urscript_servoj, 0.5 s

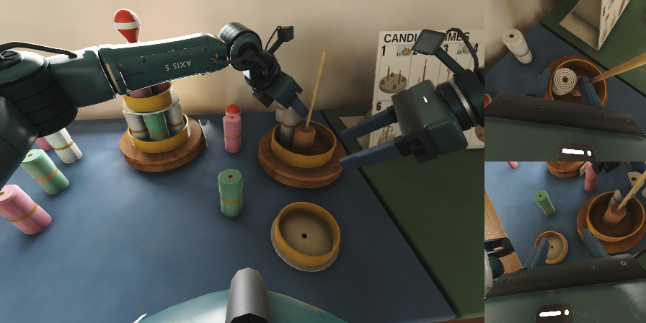R joints 89 75 -71 127 -65 62 -19, 385 -165 172, 23 67 -71, 94 -33 0, 66. L joints 97 12 -91 75 -87 47 4, 585 -111 137, 36 -61 -71, -86 -50 0, 54. Torso joints 260. Base. Head 1 43. Camera 112 2 393, 73 2 -68, 2 -100 0
servoj([1.5569, 1.3107, -1.2377, 2.2142, -1.1306, 1.0822, -0.3399]) # right
rq_move(103) # right
servoj([1.6860, 0.2081, -1.5836, 1.3033, -1.5198, 0.8272, 0.0722]) # left
rq_move(129) # left
set_torso([0.260])
set_base([0.000, 0.000, 0.0000])
set_head([0.0224, 0.7519])

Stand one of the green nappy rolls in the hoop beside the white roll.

servoj([1.5515, 1.1664, -1.2594, 2.2331, -1.2389, 1.0374, -0.2115]) # right
servoj([1.7498, 0.3167, -1.5645, 1.4115, -1.5164, 0.8774, 0.1401]) # left
